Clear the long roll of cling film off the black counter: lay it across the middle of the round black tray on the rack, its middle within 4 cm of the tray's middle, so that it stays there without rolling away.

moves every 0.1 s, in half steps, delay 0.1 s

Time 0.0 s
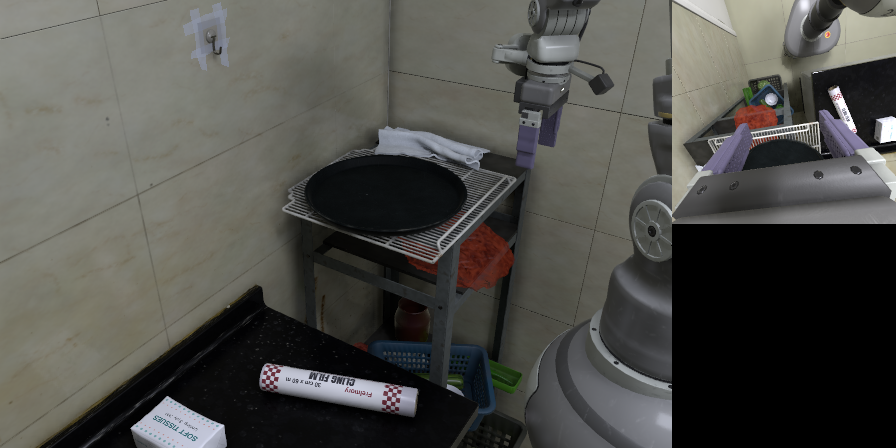C531 R583612490500600500442500418094e589501424

hold
R484508494
R458520485502498504500
R424536472502494507500
R399548465505492510500
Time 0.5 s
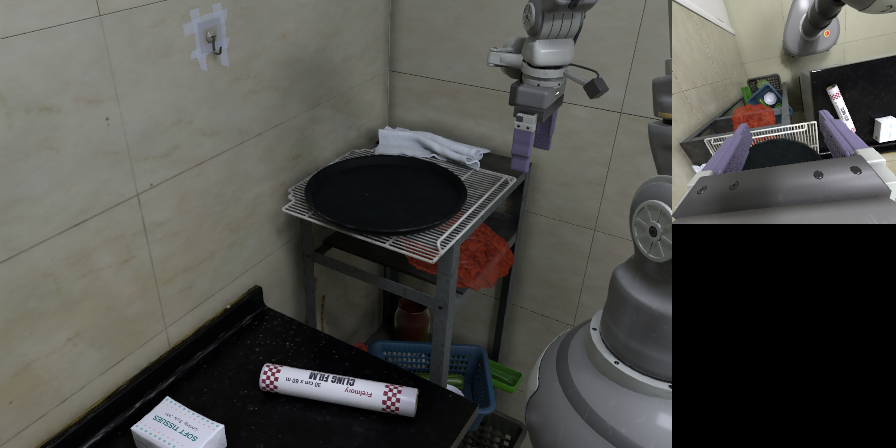C531 R580614489499600500443500418094e588501424

R384558460505490512500
R379564458507490514500
R379570458507488516500
R379572458509488518500
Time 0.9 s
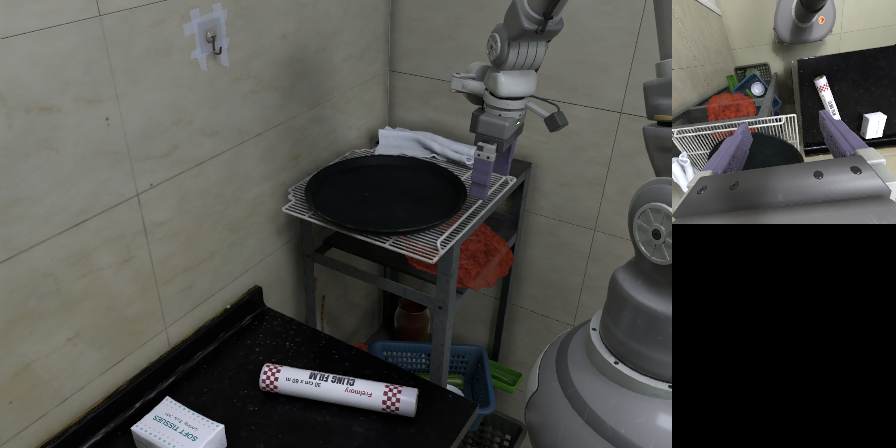C531 R561624483493600503447499415094e584503426

R379576458509486521500
R380580459509486521500
R384584460510484522500
R389588461510484522500
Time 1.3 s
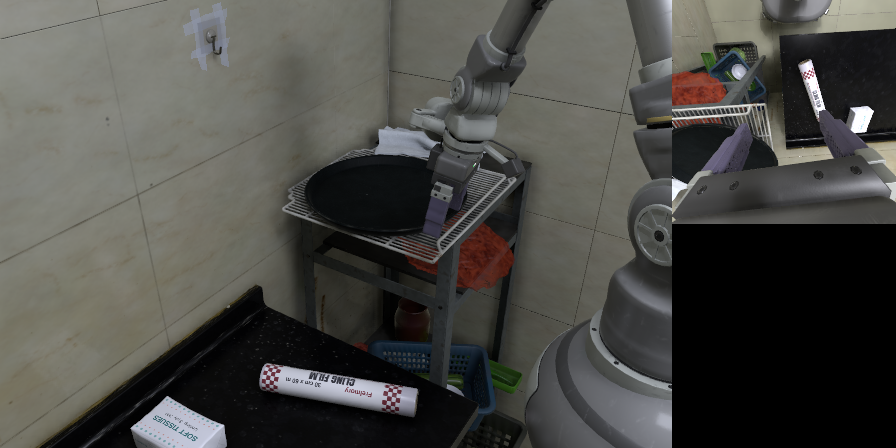C531 R538639475481598507455498411094e575509435

R392592464509484523500
R396596465509486523500
R402602467508486522500
R408608470509486521500
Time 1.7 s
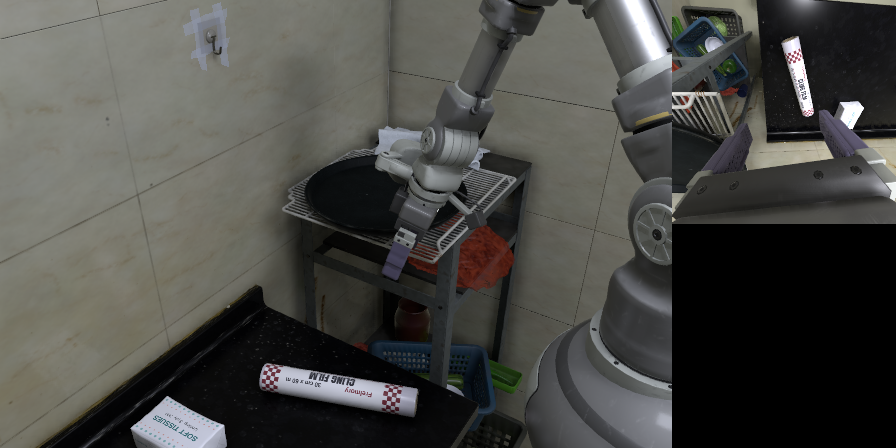C531 R521655469469594510464498407094e570522450

R415614473509486521500
R423620474509488521500
R434626479507488519500
R443630481507490516500
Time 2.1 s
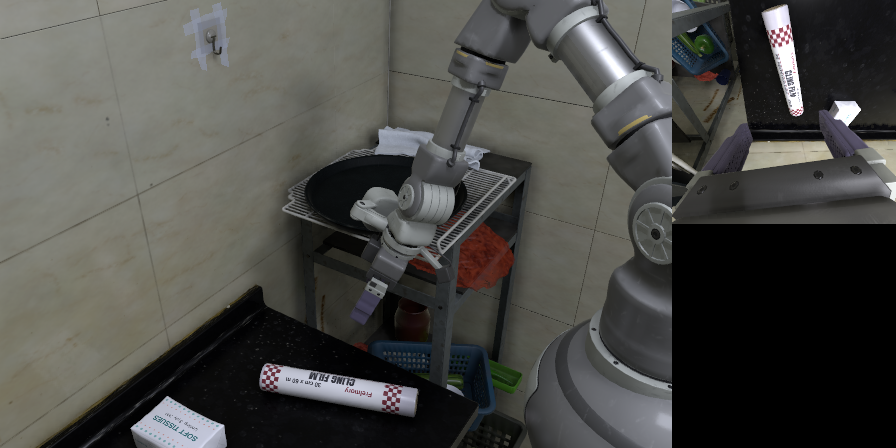C531 R508675465458590511471499404094e564543465

R458628485505492512500e482654558
R468622489505494510500
R482610493
R491594498
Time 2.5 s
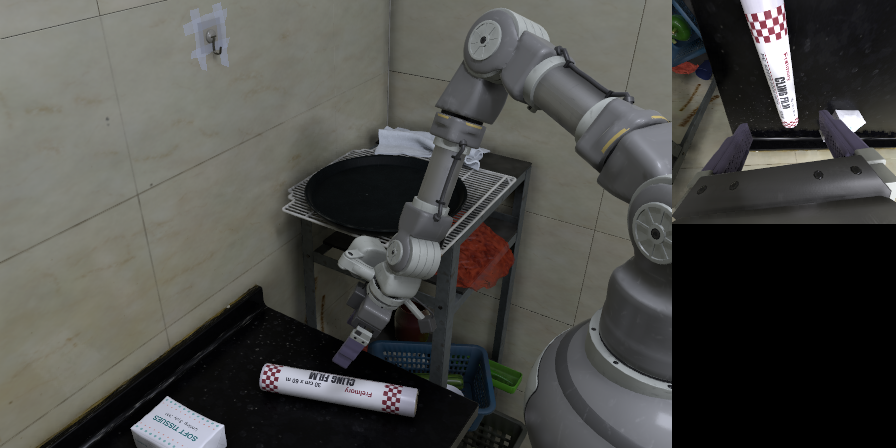C531 R502693463453588512475500403094e561562472

R498568499
R500538500
hold
hold
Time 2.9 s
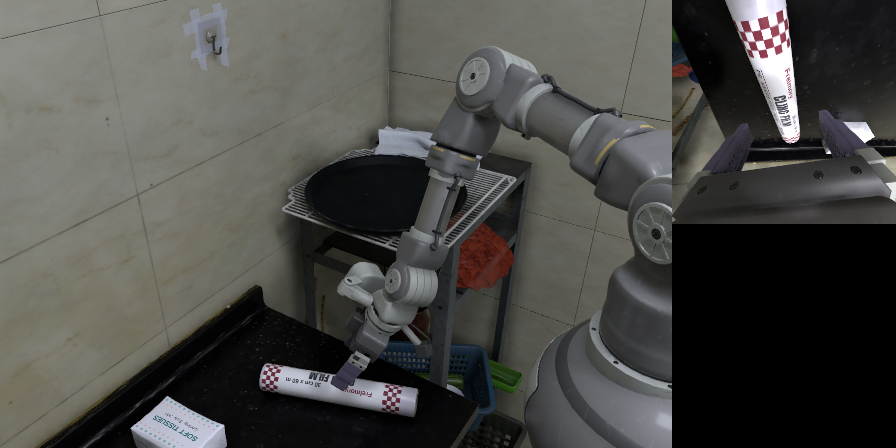C531 R501704462452587512475500403094e559576474

hold
R499504502
R496520502
R490538502
R483558504
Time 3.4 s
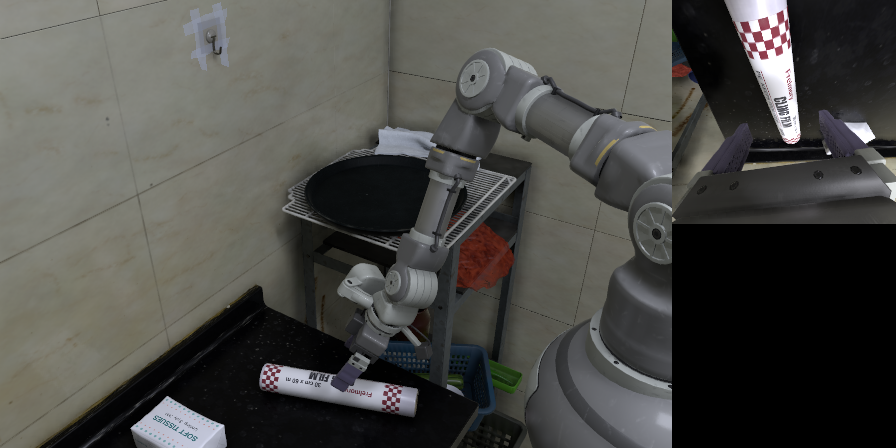C531 R501705462452587512475500403094e559577474

R481568504499500502500
R483568504
R486558504502500501460
R492542504502500501460e501546498
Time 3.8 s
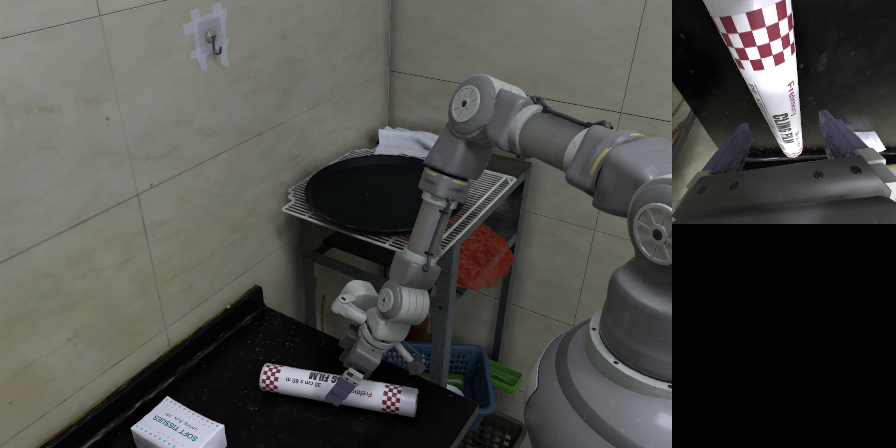C531 R497716463452587512475499403094e557590473

R493530502502500501460
R496516502500500500460
R499506502500500500460
R500500500500500500460
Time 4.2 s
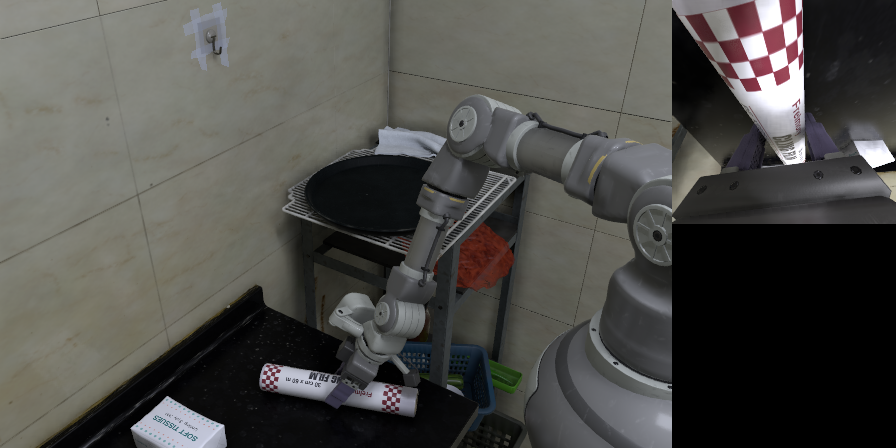C531 R496721464452587512476500403054e557594473

R500500500500500500460
R500500500500500500490
R500500500500500500490
R500500500500500500490
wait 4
R500478500
R500452500
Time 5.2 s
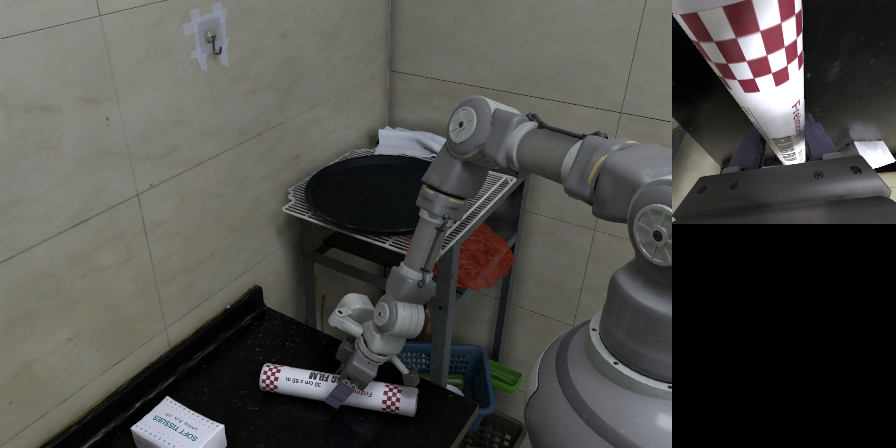C531 R496722464452587512476500403052e557594473

R500418503
R503394505500502500500
R504376511500506500500
R506364518500514500500e515366489
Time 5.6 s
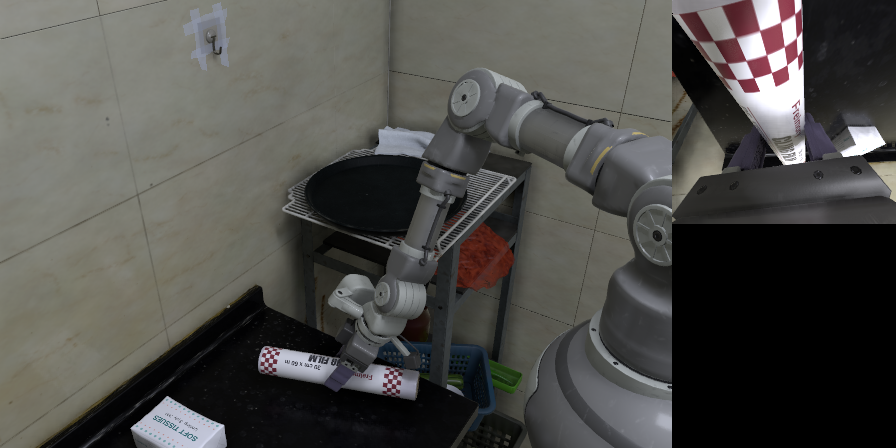C531 R496708464452587512475500403052e557584473

R507360526500520500500
R509358533500526500500
R511360540500530500500
R512360544500532500500
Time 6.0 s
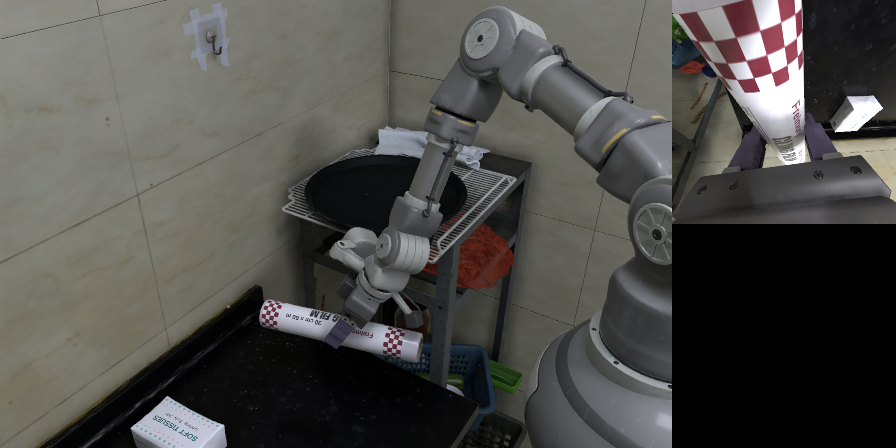C531 R498686469453587518464500407052e559561471

R515362554500534500500
R518366560500532500500
R520374566500530500500
R519382568501526498500
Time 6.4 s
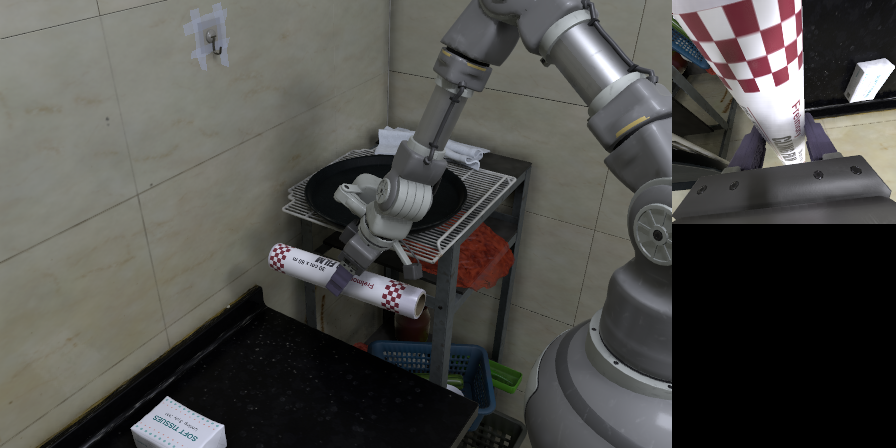C531 R500663477458587526447499415052e562539461

R517396567501522498500
R515410560503516500500
R509440542502510501500
hold
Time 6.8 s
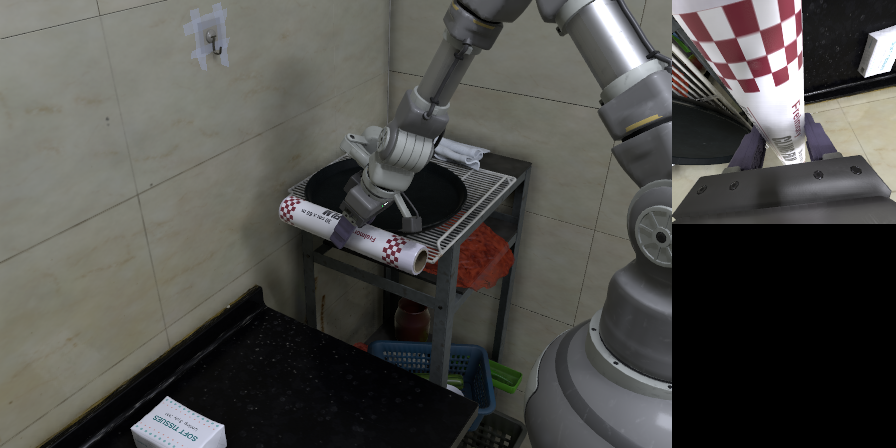C531 R503647488461587531437500422052e563524449

R502490507500502500500
hold
hold
hold
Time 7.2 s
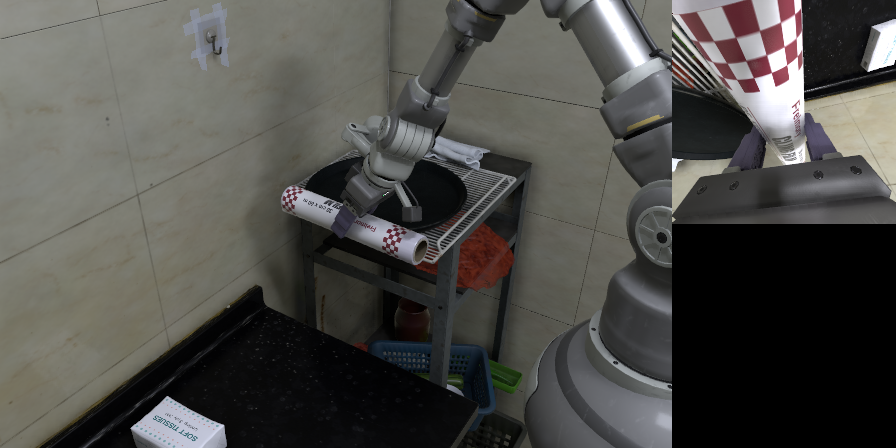C531 R504645490462587532436500423052e563522447

R509498526500504500500
R519498555500510500500
R529498590500516500500
R536498609500524500500
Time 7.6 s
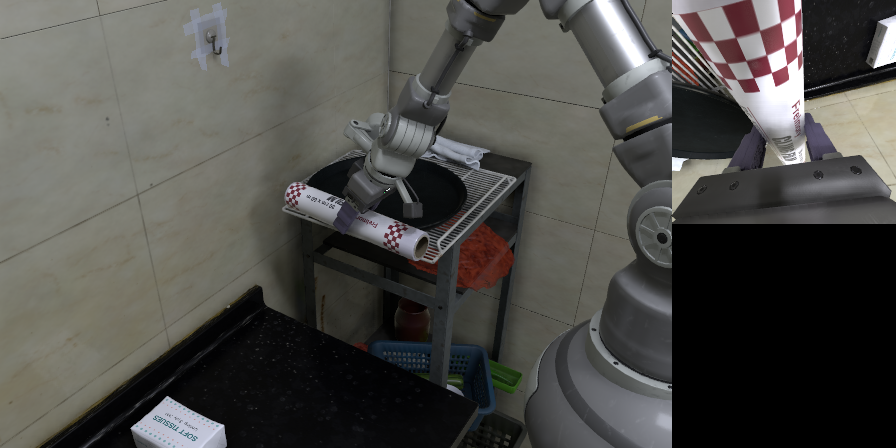C531 R505645495463587533434500425052e564522447

R540498623502530501500
R542496630503534500500
R545496632503536500500
R544496634503536500500e447544507
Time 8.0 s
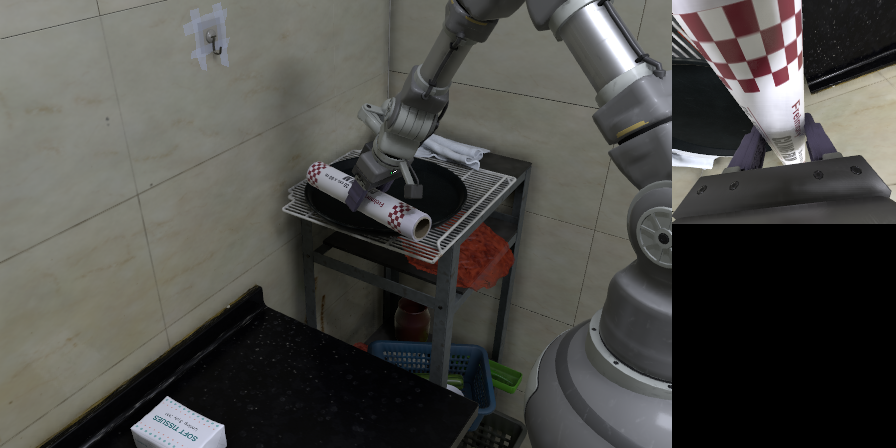C531 R512645515469587538422499437052e561526450

R545496632503536500500e446552512
R543496633503532500500
R541506626503526500500
R537520615503518500500
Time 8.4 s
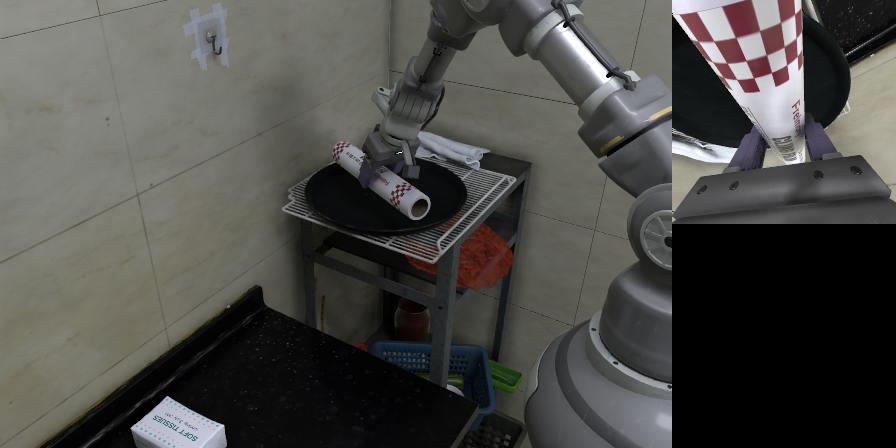C531 R520645540478587544411500455052e552537454

R529542587
R521556559
R513562532
R506556515
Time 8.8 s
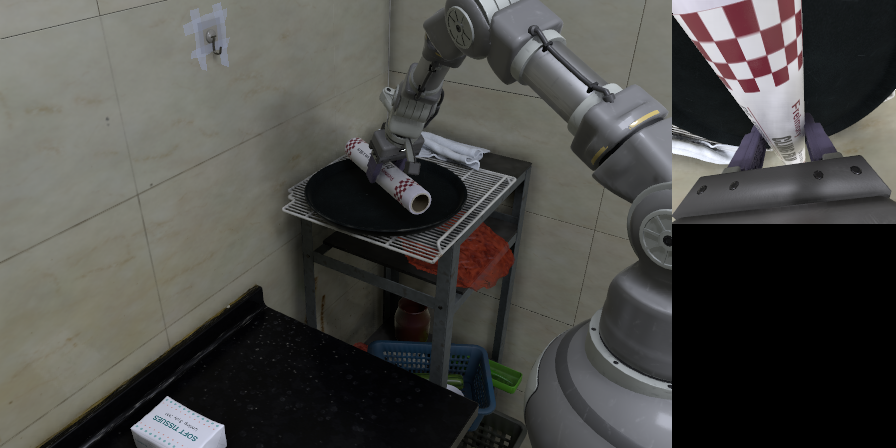C531 R524653552480587545409500459052e551549461

R502544504
R502530501
hold
hold
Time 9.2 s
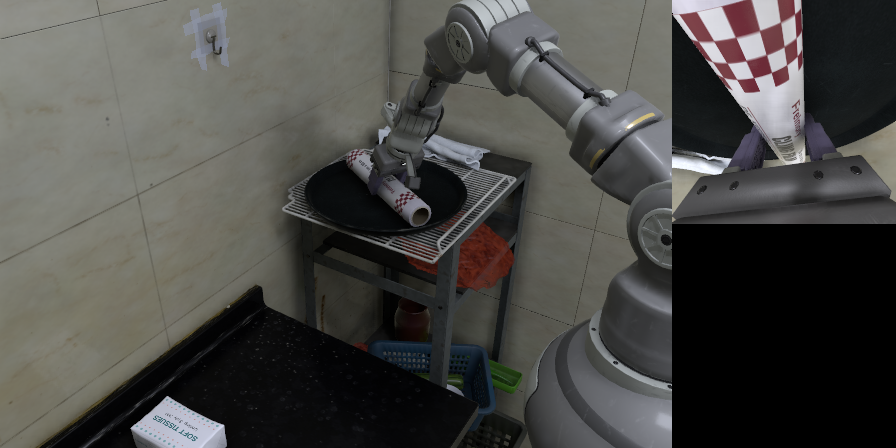C531 R524659553480587545409500459052e552553464

hold
R498502499500502500540
R500502500500502500540
R500502500500500500540
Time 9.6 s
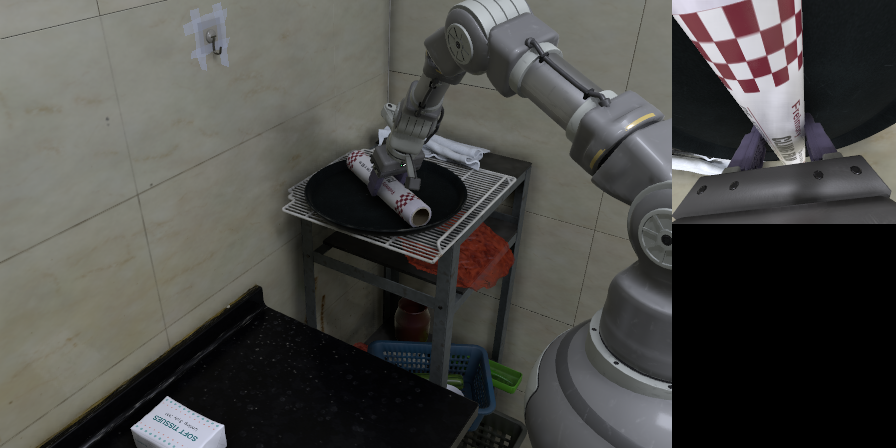C531 R524659553480587545409500459052e552553464

R500502500500500500540
R500502500500500500540
R498500499500500500527
hold
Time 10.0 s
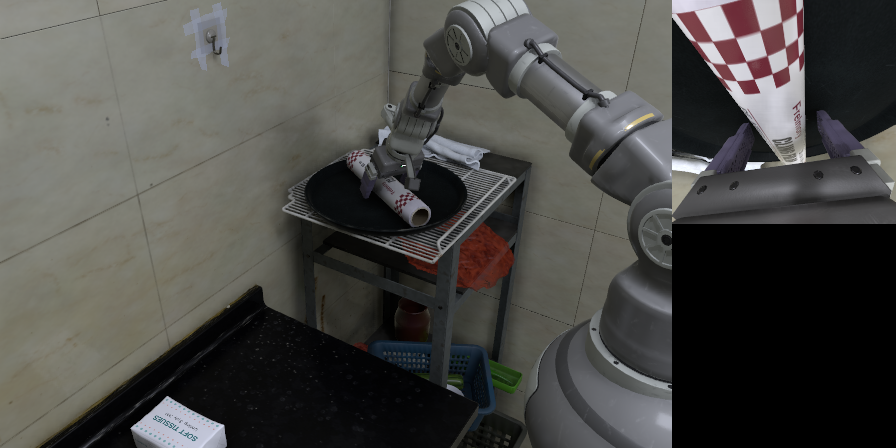C531 R524660553480587545409500460092e552554464

hold
R501494498
R504470493502500501500
R507438485504500501500
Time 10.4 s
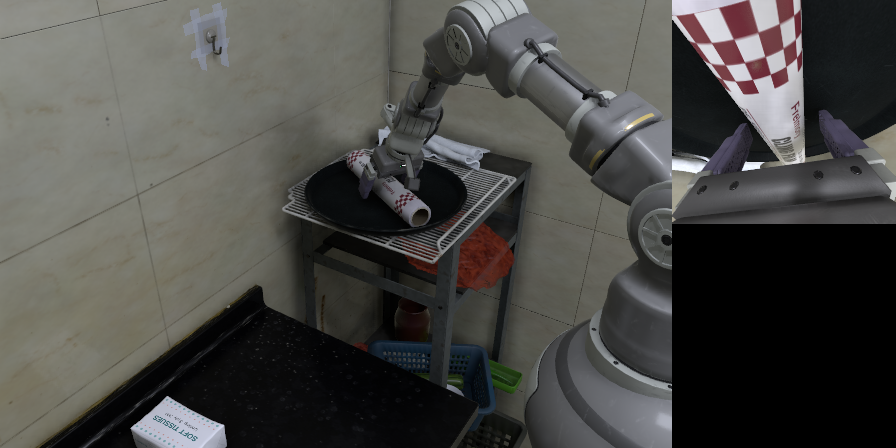C531 R524659553480587545409500459094e552553464

R511400478506500502500
R513380472506500502500
R513376472506500502500
R512390473
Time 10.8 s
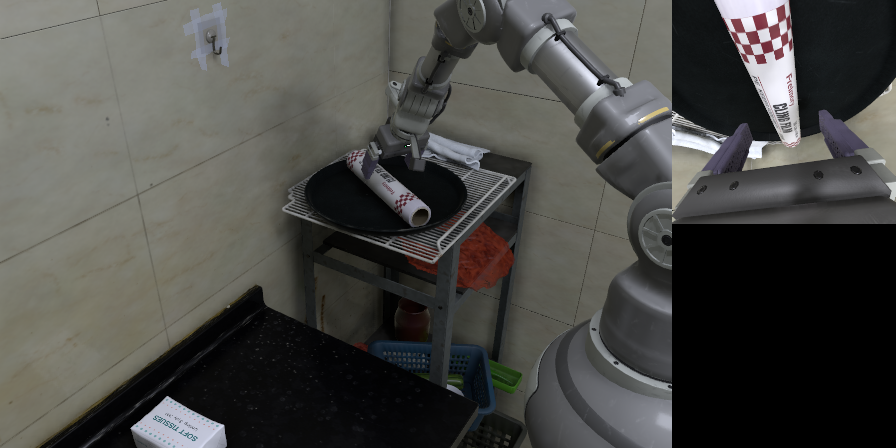C531 R526644549479585548409500459094e554542459

R510426482502500501500
R505462491
hold
R500498500
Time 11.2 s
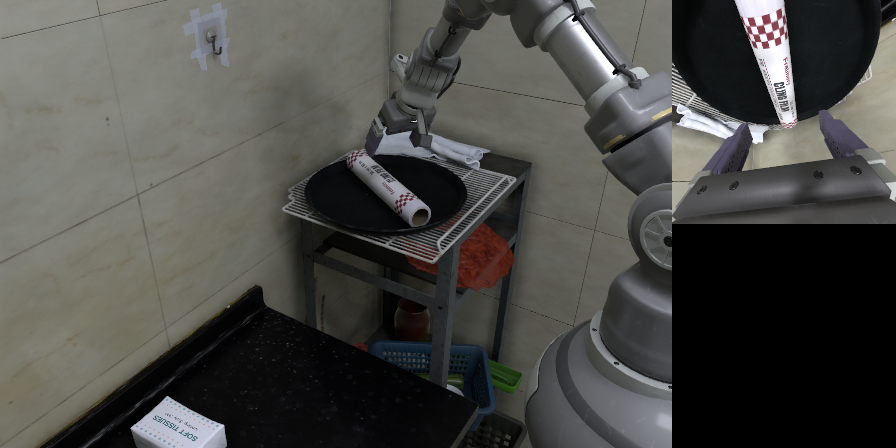C531 R527632546478584550409500459094e557531452

hold
hold
hold
hold
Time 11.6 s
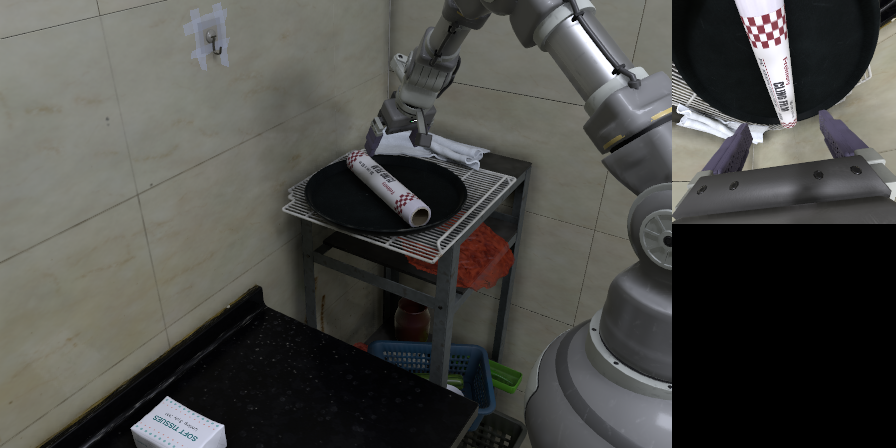C531 R527632546478584549409500459094e557531452

hold
hold
hold
hold
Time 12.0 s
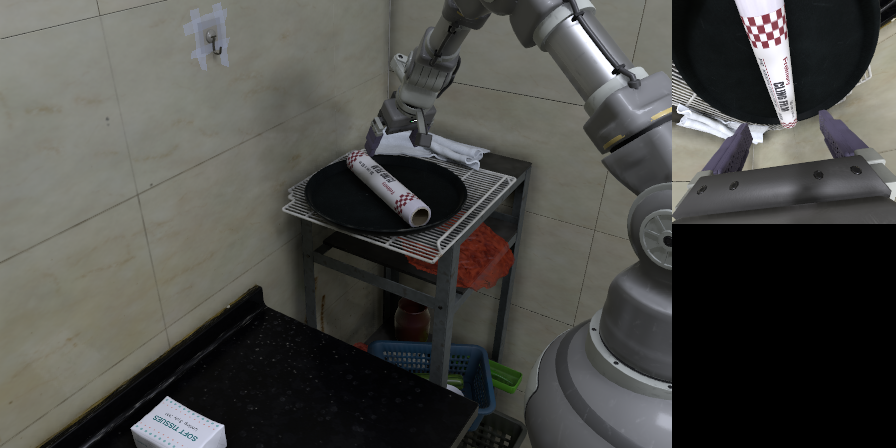C531 R527632546478584549409500459094e557531452

hold
hold
hold
hold
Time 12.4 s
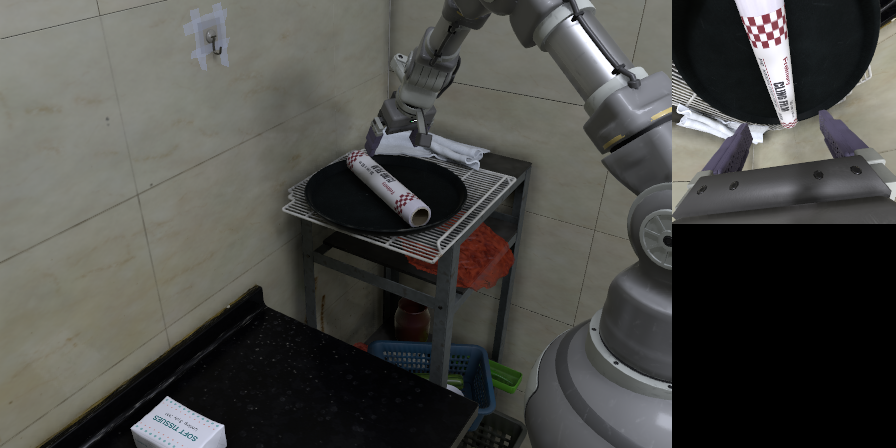C531 R527632547478584549409500459094e557531452

done
